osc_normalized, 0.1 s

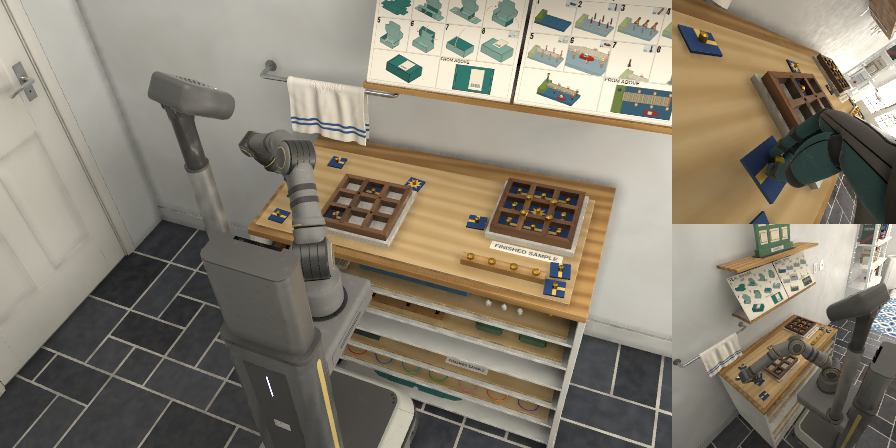R 430 265 77, -1 0 -100, 37 -93 0, 6, tips 12 29 105, 18 47 106, 3 48 105. Base. Camera -837 -626 1341, 63 38 -68, 43 -90 -11

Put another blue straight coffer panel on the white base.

[-0.024, -0.133, 0.008, -0.025, 0.030, -0.014, 1.00, 0.000, 0.000, 0.000, 0.000, 0.000, 0.000, 0.000, 0.000, 0.000, 0.000, 0.000, 0.000]
